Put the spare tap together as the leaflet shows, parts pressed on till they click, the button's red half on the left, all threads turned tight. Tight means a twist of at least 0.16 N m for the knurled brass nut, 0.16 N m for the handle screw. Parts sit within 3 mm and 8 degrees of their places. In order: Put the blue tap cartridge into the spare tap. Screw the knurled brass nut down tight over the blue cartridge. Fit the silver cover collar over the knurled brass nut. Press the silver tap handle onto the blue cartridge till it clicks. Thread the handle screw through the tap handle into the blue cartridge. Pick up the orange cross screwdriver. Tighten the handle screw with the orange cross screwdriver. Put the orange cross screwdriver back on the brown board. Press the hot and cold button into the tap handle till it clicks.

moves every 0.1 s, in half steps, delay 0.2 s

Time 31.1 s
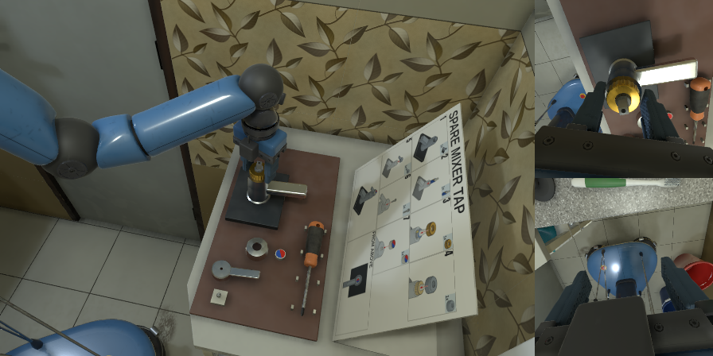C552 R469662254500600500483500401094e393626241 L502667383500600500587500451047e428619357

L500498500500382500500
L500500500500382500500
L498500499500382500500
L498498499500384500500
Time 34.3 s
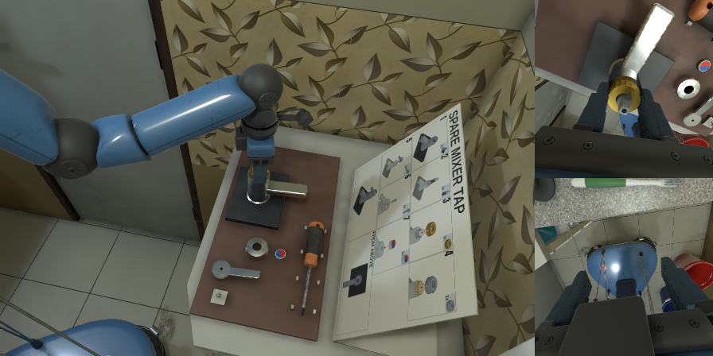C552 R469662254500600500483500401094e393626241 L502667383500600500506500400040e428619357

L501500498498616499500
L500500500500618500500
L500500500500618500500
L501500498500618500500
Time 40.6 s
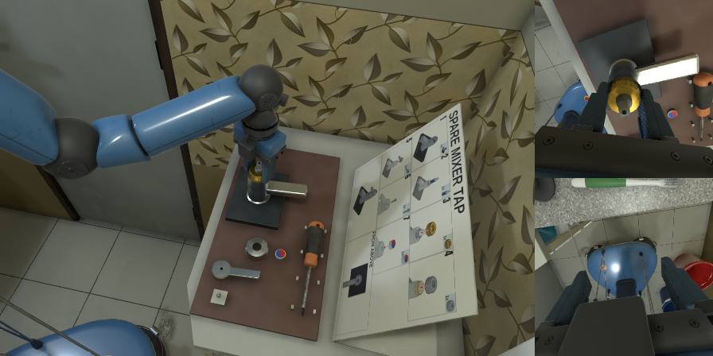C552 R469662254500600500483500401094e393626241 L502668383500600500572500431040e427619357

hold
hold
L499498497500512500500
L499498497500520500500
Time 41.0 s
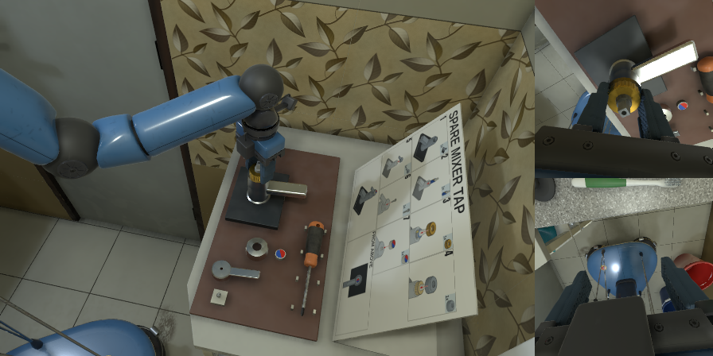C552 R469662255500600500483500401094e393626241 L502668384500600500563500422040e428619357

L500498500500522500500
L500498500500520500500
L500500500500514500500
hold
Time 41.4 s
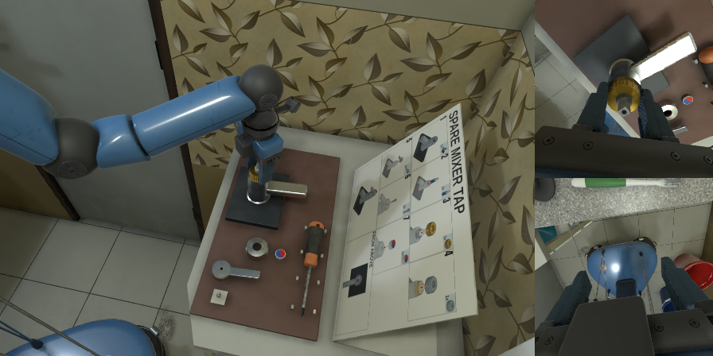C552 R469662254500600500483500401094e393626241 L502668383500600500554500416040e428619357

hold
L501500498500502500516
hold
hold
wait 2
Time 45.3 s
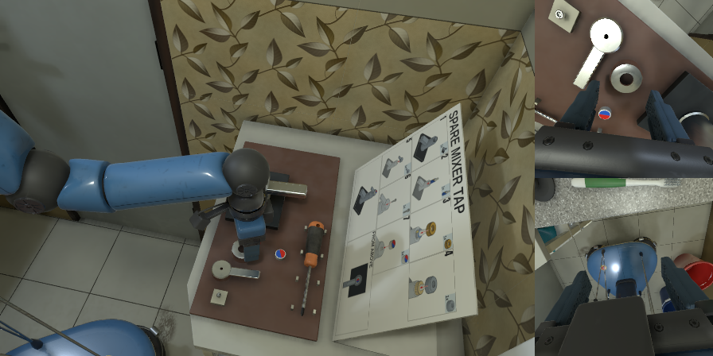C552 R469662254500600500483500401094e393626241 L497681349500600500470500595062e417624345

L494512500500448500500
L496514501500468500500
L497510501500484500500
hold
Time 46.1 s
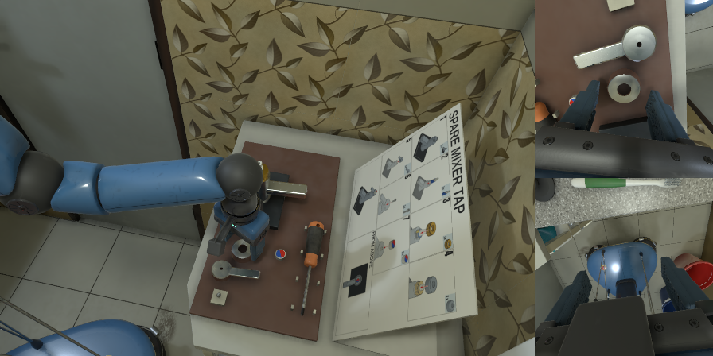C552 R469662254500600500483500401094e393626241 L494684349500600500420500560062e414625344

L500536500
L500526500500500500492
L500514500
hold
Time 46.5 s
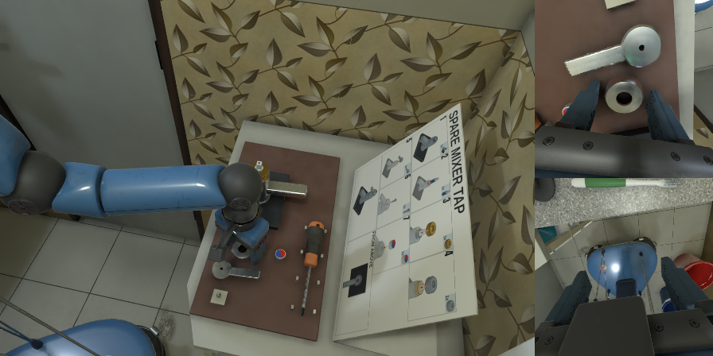C552 R469662254500600500483500401094e393626241 L494690349500600500420500560062e415625344

hold
L498498499500500500492
hold
L500500500500500500492
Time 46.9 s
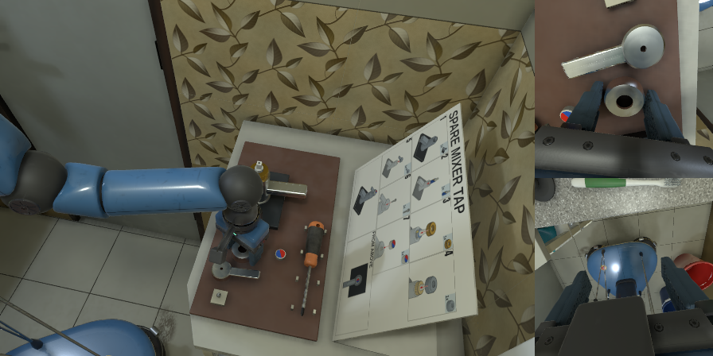C552 R469662254500600500483500401094e393626241 L494692349500600500420500560048e415625344

L500500500
hold
hold
L502478507500494500500
L503454516500486500500
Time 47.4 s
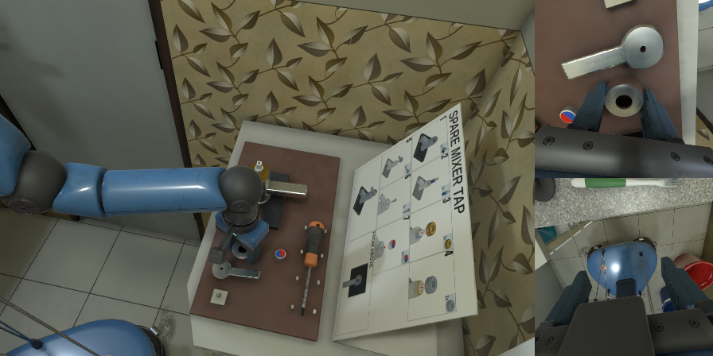C552 R469662254500600500483500401094e393626241 L494692349500600500420500560046e415625344

L508434534500474500500
L511420550500462500500
L513410563500450500500
L517406571500442500500
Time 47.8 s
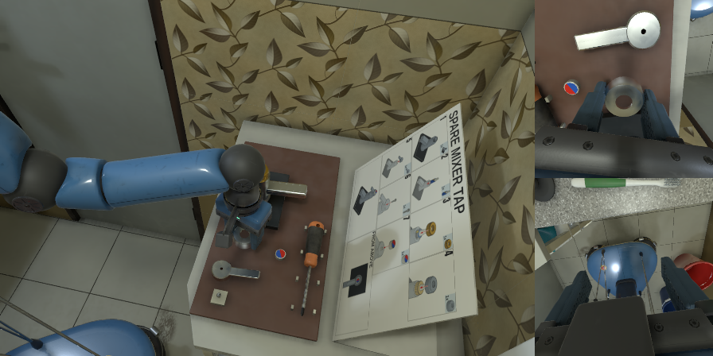C552 R469662254500600500483500401094e393626241 L496681354500600500412500548046e415625345

L517410577500438500500
L519418579500438500500
L518436575500442500500
L515460566502448501500
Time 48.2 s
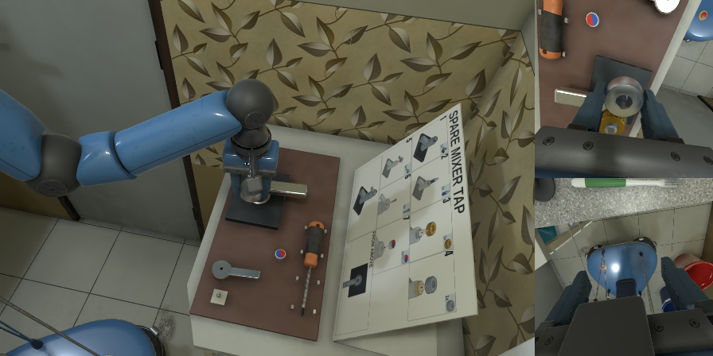C552 R469662254500600500483500401094e393626241 L499663368501600500401501511046e422622351

L509494545501462503500
L507518525500480500500
L503518511501492498500
hold
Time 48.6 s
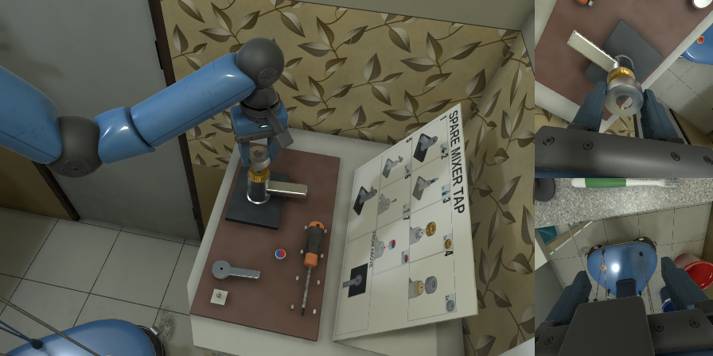C552 R469662255500600500483500401094e393626241 L502655382500600500404500471046e429618357

hold
hold
L500518500
L500538500
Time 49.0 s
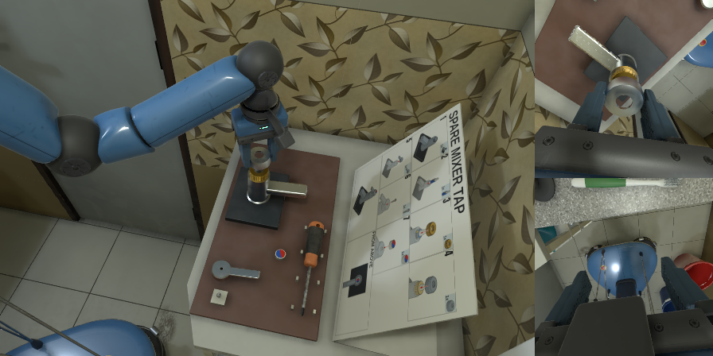C552 R469662254500600500483500401094e393626241 L502657383501600500405501469046e429618357

L500544500
L500542500
L498534499500500500500
L498526499
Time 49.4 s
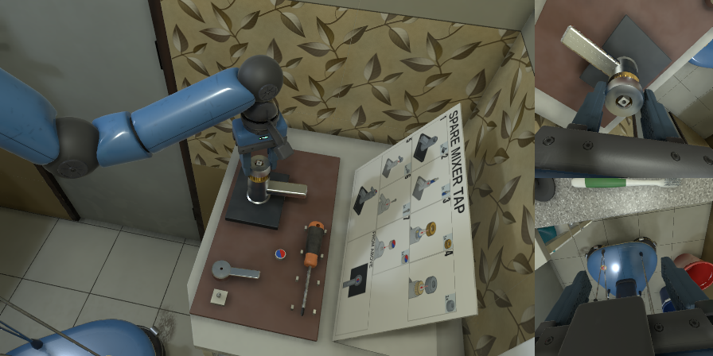C552 R469662254500600500483500401094e393626241 L502664383500600500405500469046e428619357

L500522500
L500530500
L500532500
hold
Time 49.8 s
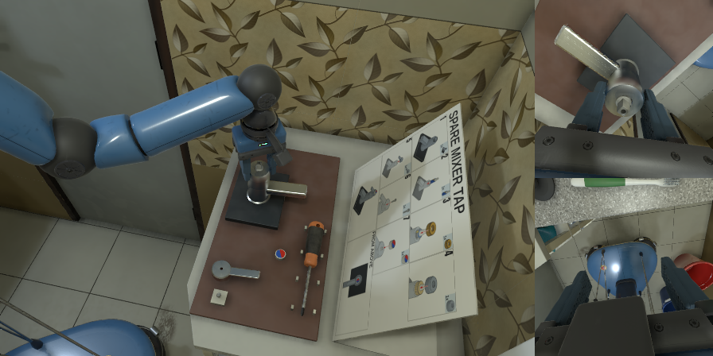C552 R468662254500600500483500401094e393626241 L502668383501600501405501469046e427619357

hold
L498520499
L498512499
L498504499
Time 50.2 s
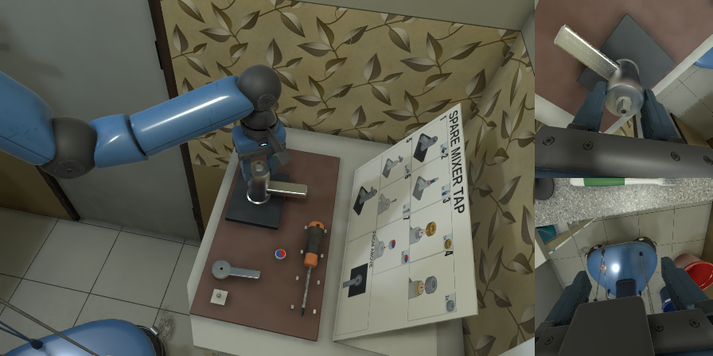C552 R468662254500600500483500401094e393626241 L502668384501600501405501469046e428619357

L499498497
L501496498
hold
hold
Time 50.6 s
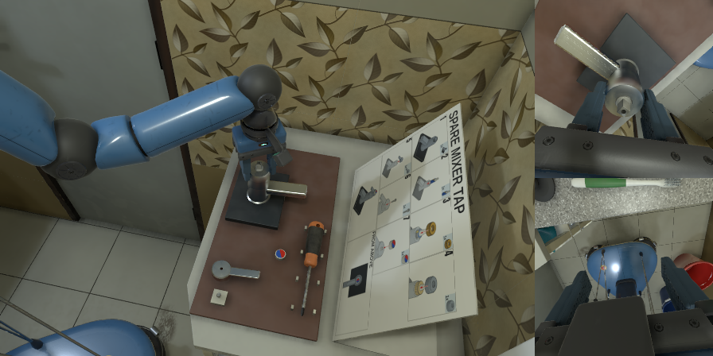C552 R469662255500600500483500401094e393626241 L502668384501600500405501469046e427619357

hold
L498496499499500502516
hold
hold
hold
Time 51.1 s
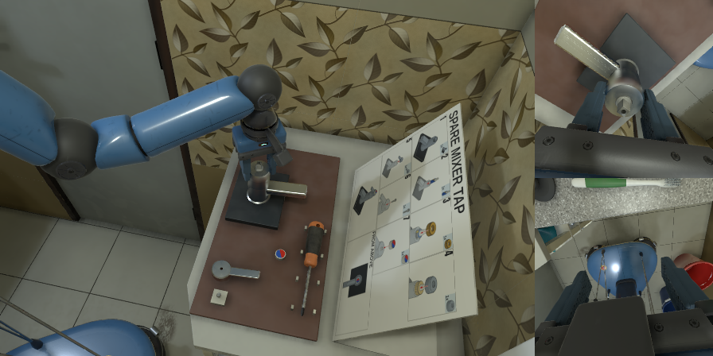C552 R469662255500600500483500401094e393626241 L502668384501600500405501469046e427619357

hold
L500500500
L502496501
L500478500
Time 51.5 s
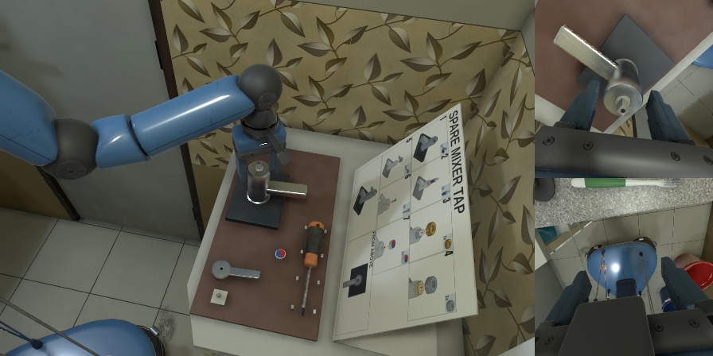C552 R469662254500600500483500401094e393626241 L502667383500600500405500469062e427619357

L497458495500498500492
L488450471500484500500
L478456445500468500500
L466486422500454500500
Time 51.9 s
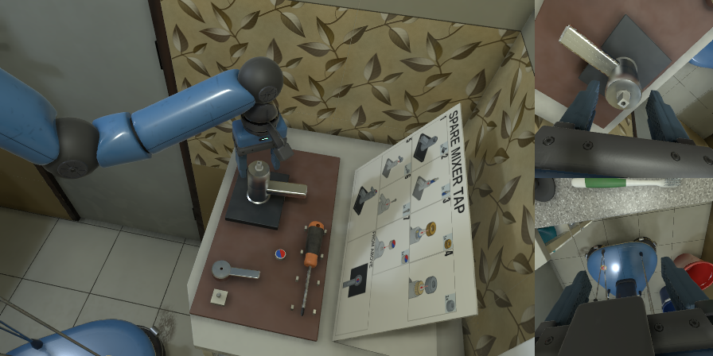C552 R469662255500600500483500401094e393626241 L502663383500600500405500469062e428619357

L461518406500444500500
L460540403500442500496
L462550408500442500500
L463558411498444499500
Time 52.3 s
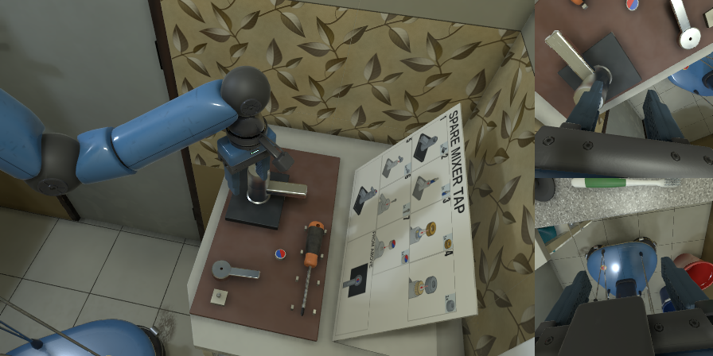C552 R469662254500600500483500401094e393626241 L496659367500600501420501440054e420623350

L466564416498448499500
L469566427497456501500
L475562442498464499500
L483554461500474500500
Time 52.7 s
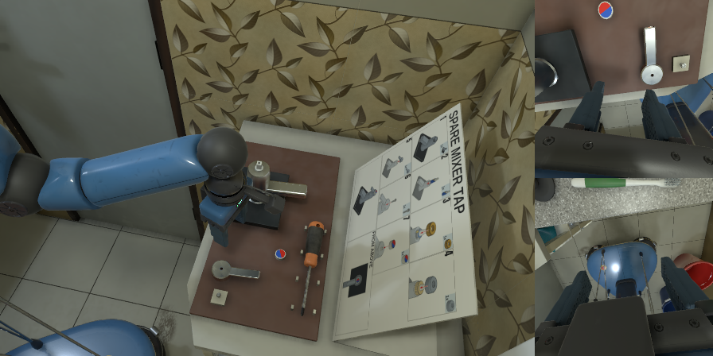C552 R469662254500600500483500401094e393626241 L489670349500600501448501415050e409627344

L490540478500486500500
L497522491
hold
hold
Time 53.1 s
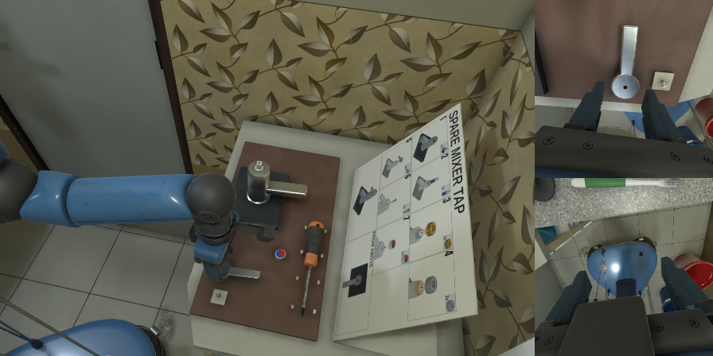C552 R469662254500600500483500401094e393626241 L484683338500600501470501405050e404628342

hold
L499516502
L499532502500498500500
L500532500
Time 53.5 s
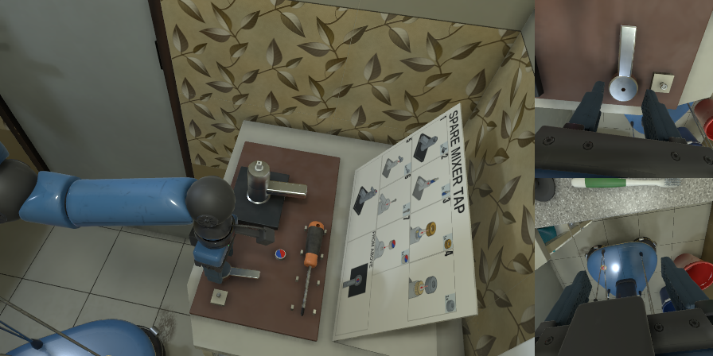C552 R469662254500600500483500401094e393626241 L484685337500600500470500404050e404628342

L502524501500500500460
L500512500500500500460
L500502500498500499460
L500500500498500499460
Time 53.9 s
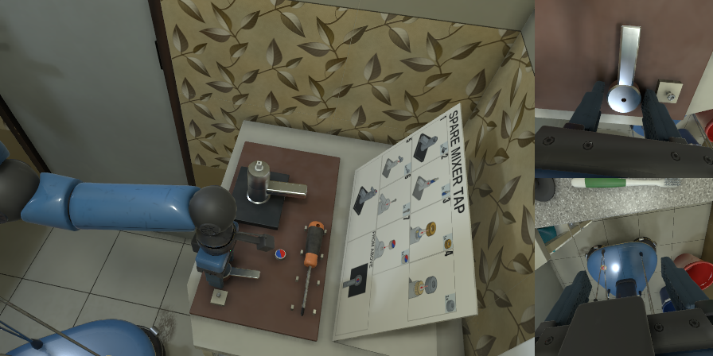C552 R469662254500600500483500401094e393626241 L484691338500600500471500404048e404627342

L500500500500500500500
hold
hold
hold
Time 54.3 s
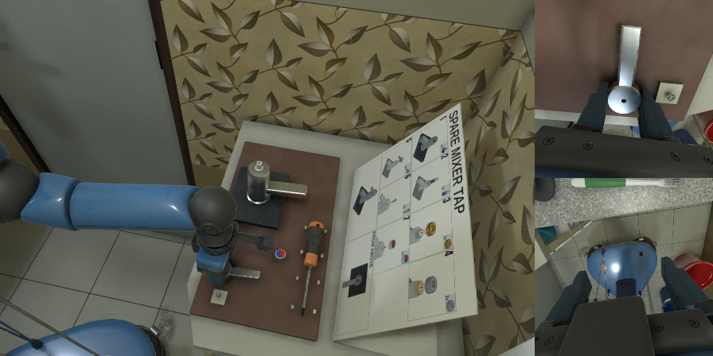C552 R469662254500600500483500401094e393626241 L484691338500600500471500404040e404627342

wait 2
L501476509
L508450521
L518428543
L526416565
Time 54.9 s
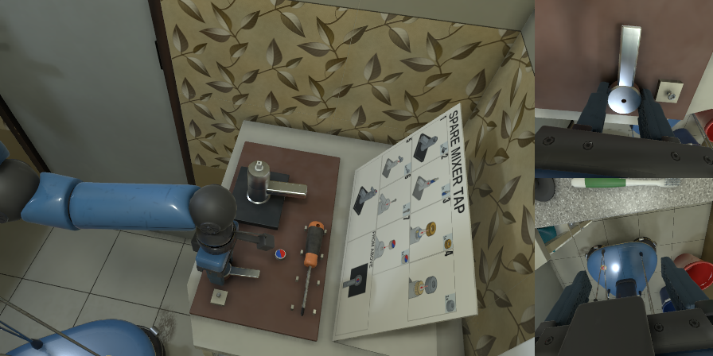C552 R469662254500600500483500401094e393626241 L484689338500600500471500404040e404628342

L533416580
L535422587
L538428592
L539432594502502501500
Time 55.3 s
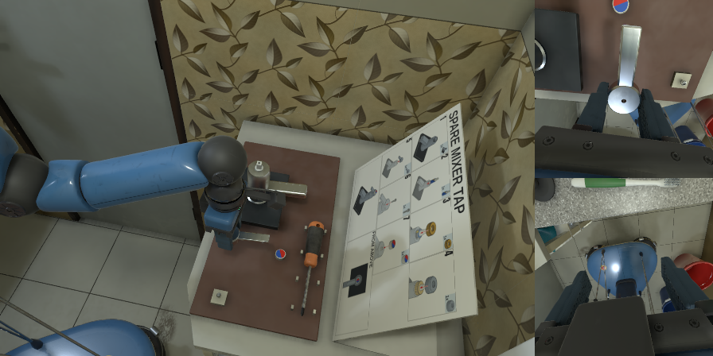C552 R469662254500600500483500401094e393626241 L488675349500600500471500404040e410626345

L539440594
L538454592
L529480572
L518502548
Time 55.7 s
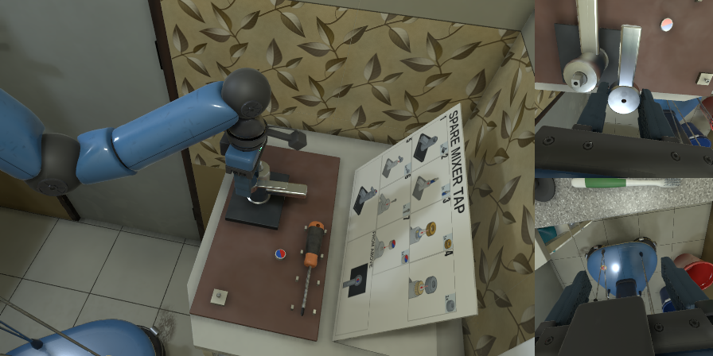C552 R469662254500600500483500401094e393626241 L498658372500600500470500405040e424621352

L508508521501500498500
hold
hold
hold
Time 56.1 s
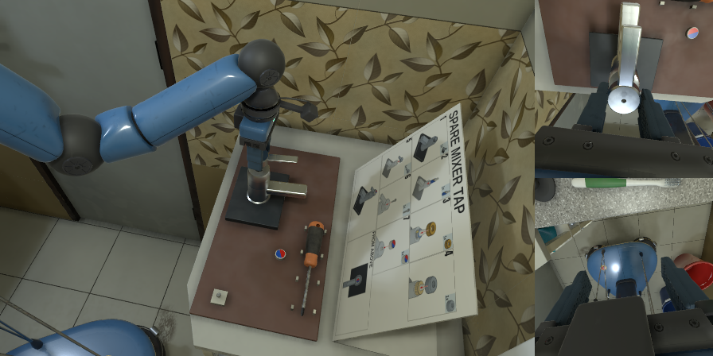C552 R469662255500600500483500401094e393626241 L502656384500600500470500404040e429618358

hold
hold
L500512500
L500522500500502500500
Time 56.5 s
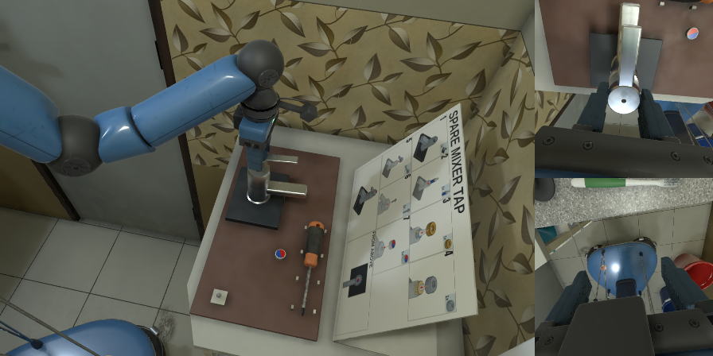C552 R469662254500600500483500401094e393626241 L502656383500600500470500404040e429618357

L500522500
L500518500
L498512499
hold
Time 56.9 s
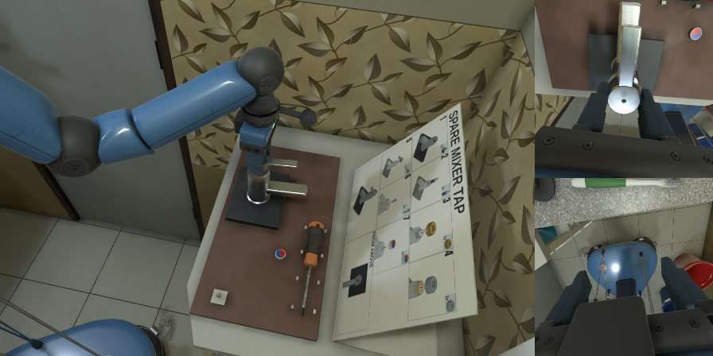C552 R469662254500600500483500401094e393626241 L502660383500600500470500405040e429618357

hold
L500504500500500500510
hold
hold
hold
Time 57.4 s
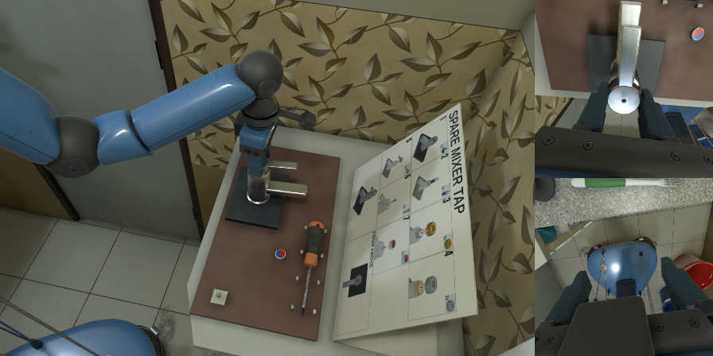C552 R469662254500600500483500401094e393626241 L502661383500600500470500405040e428619357

hold
L498498499
L498492499
L498482499
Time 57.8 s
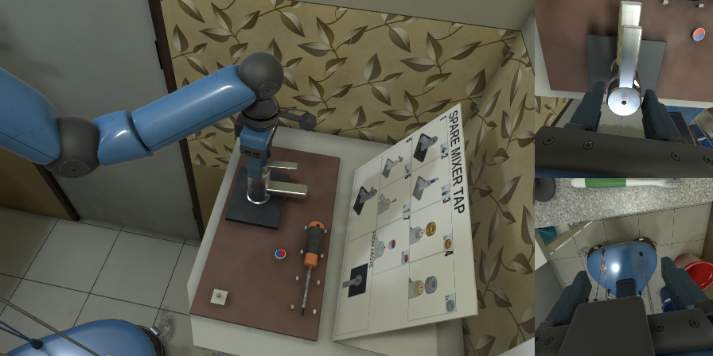C552 R469662254500600500483500401094e393626241 L502662383500600500470500405050e428619357

L500476500
L500478500
L500484500
L500492500
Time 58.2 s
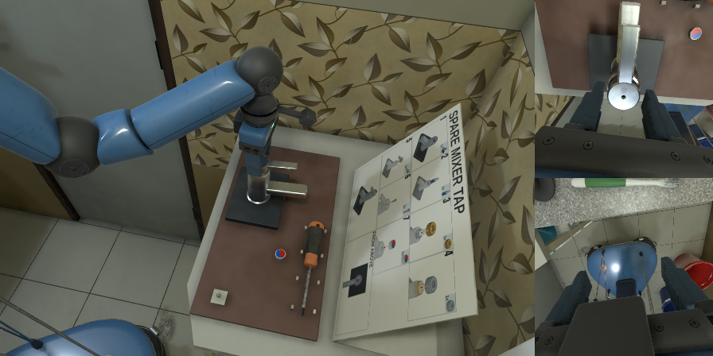C552 R469662254500600500483500401094e393626241 L502659383500600500470501405050e429618357

hold
L500500500499500502494
hold
L500498500
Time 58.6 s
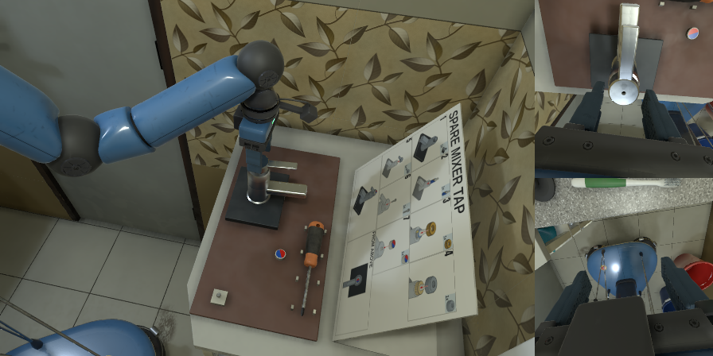C552 R469662254500600500483500401094e393626241 L502657383500600500470500405050e429618357

hold
hold
L500500500501500498494
hold
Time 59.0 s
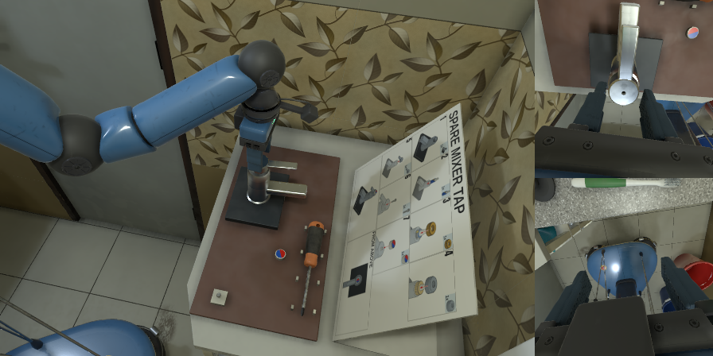C552 R469662254500600500483500401094e393626241 L502656383499600500470500405045e429618358

L500500500500500500494
hold
L498498499500500500494
hold
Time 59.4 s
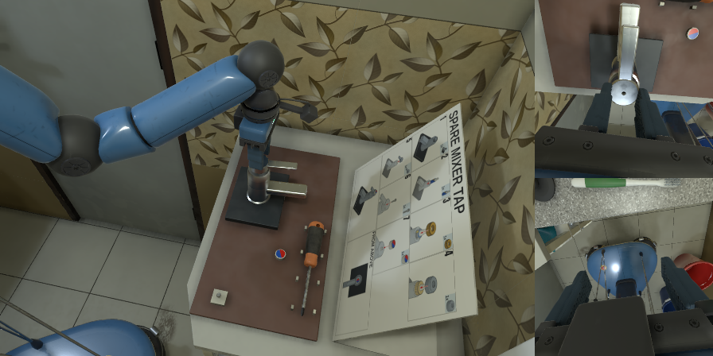C552 R469662254500600500483500401094e393626241 L502657383500600500470500405032e429618357

L500500500500500500494
hold
L500500500500500500494
hold
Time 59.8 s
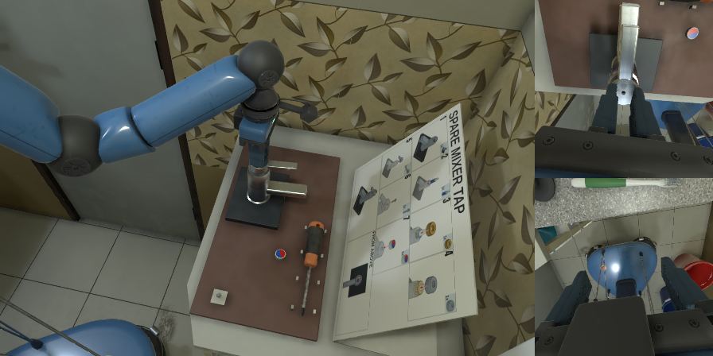C552 R469662254500600500483500401094e393626241 L502656383500600500470500405020e429618357

L500498500500500500495
hold
L500500500500500500497
hold
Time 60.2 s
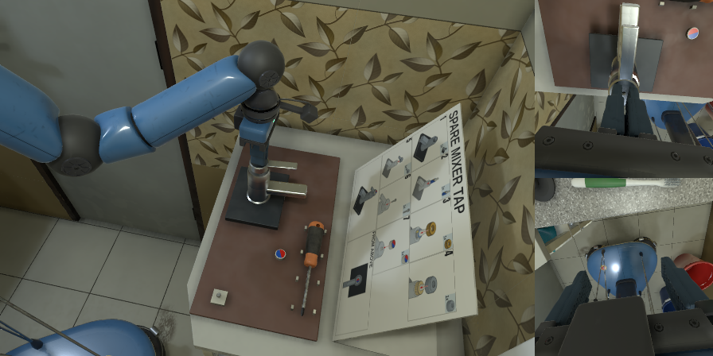C552 R469662254500600500483500401094e393626241 L502656383500600500470500405008e429618357

hold
hold
L498506499
L498512499
L500510500
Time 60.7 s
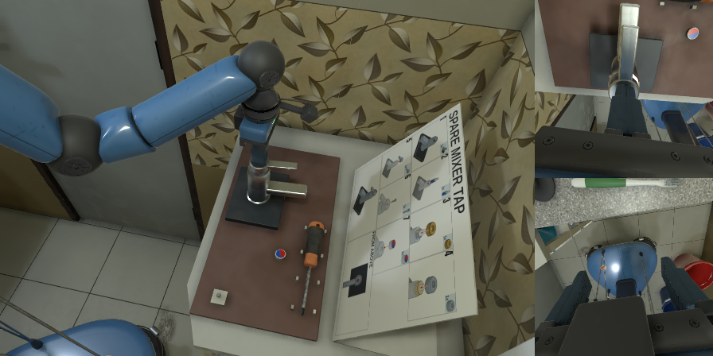C552 R469662254500600500483500401094e393626241 L502657383500600500470500405000e429618357

hold
hold
hold
L500516500
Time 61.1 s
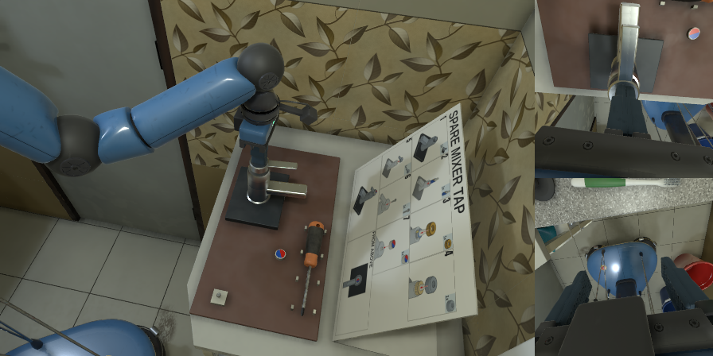C552 R468662254500600500483500401094e393626241 L502658383500600500470500405000e429618357

L500528500
L500538500
L499546502
L499548502
L499544502
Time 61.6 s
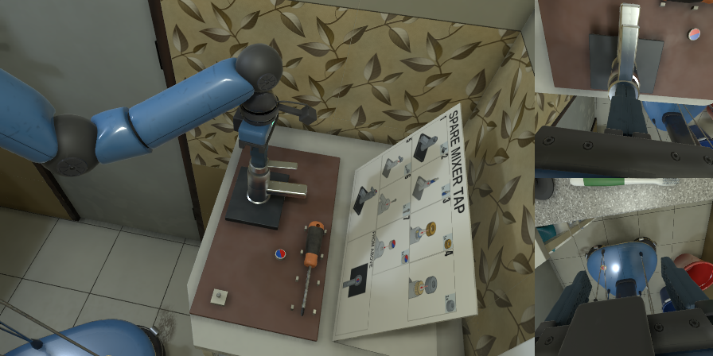C552 R468662254500600500483500401094e393626241 L502658383502600501470501405000e429618357

L500534500
L500524500
L500514500
L500506500
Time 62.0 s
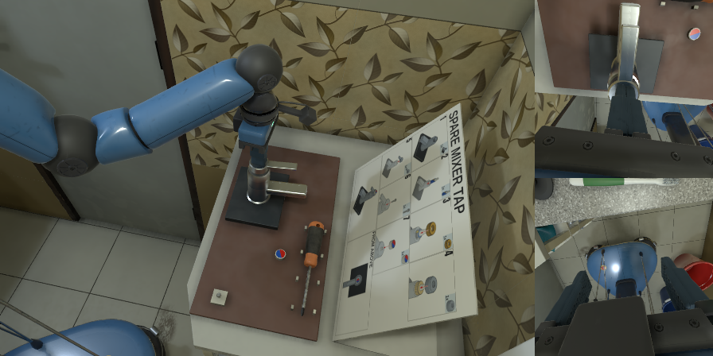C552 R468662254500600500483500401094e393626241 L502658383501600501470501405000e429618357

L500504500
hold
hold
L497486491
L492474472501502498524
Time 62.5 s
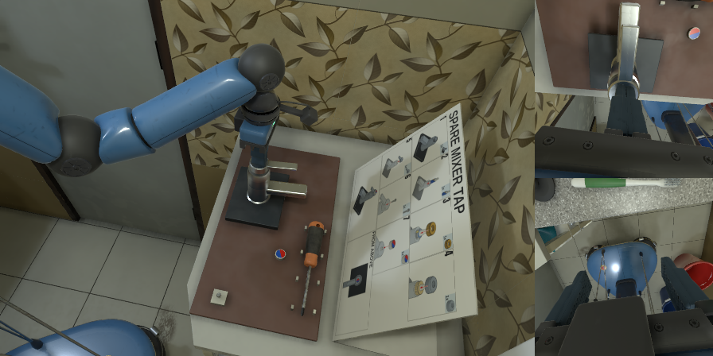C552 R469662254500600500483500401094e393626241 L502658383500600500470500405000e429618357

L482484440501506498500
L468506408500508500500
L464524394500508500500
L465536392500506500500
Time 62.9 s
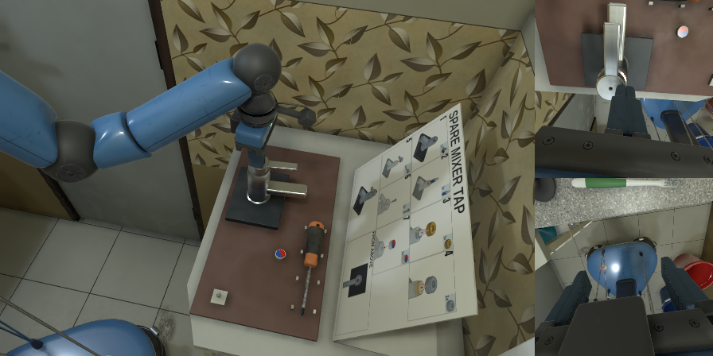C552 R469662255500600500483500401094e393626241 L500655377501600501468501405000e427620354

L468544397497506501500
L469548400497508501500
L468554402499508502500
L470556404500508500500
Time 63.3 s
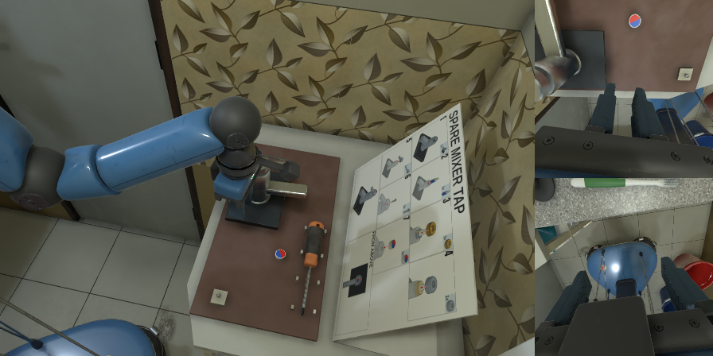C552 R468662254500600500483500401094e393626241 L494661356501600501463501407024e416625346

L470562409498506499500
L473562420498506499500
L482556444
L491542470
